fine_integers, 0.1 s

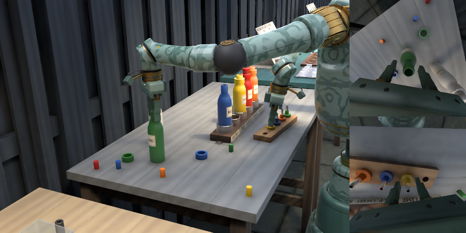R 299 123 53, 15 11 -98, -56 83 1, 38. L 444 581 169, 0 -1 -100, 93 -38 0, 57. Base. Camera -559 1363 593, 71 -62 -32, -67 -74 -5
29877,12295,5275,-8635,28316,895,3844,44438,58092,16942,26009,17513,-45,5680,0,0,0

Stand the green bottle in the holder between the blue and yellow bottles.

29803,12296,4912,-8628,28294,924,3844,44486,58070,16693,26005,17506,-14,5680,-5,-20,-3
